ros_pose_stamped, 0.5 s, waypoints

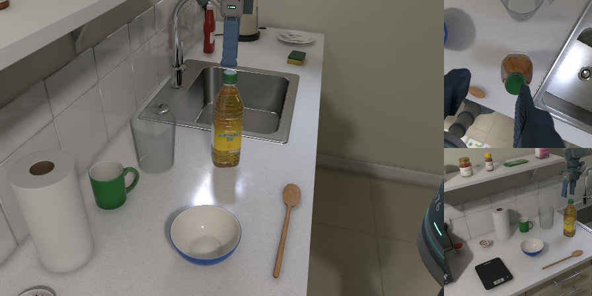R 690 -167 1232, -1 1 -100, 16 -99 -1, 60. Camera 517 678 1573, 17 -79 -59, -97 -24 4
pose: {position: {x: 0.6898, y: -0.1672, z: 1.2323}, orientation: {x: -0.997, y: -0.081, z: 0.006, w: 0.004}}
gripper: {position: 0.0600}

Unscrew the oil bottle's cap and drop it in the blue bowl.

pose: {position: {x: 0.6898, y: -0.1839, z: 1.2093}, orientation: {x: -0.998, y: -0.063, z: 0.003, w: 0.001}}
